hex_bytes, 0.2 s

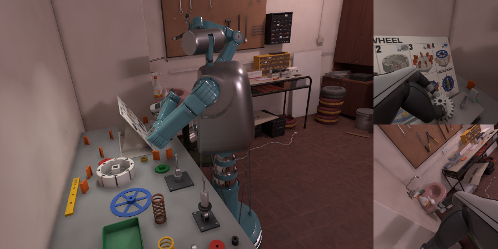R -63 59 1636, -89 36 28, 41 38 83, 96, tips 15 -12 123, 21 106 124, 4 106 125. L -218 465 1353, -5 71 71, 100 0 7, 11, tips 16 -28 124, 15 -63 125, 6 -45 62. Base. Camera 624, -3 38 93, 100 7 0

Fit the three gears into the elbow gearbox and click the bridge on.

8008008008008008000008008008008008008008008008007DF813830800800800FFF800800800800800800800800800800800800
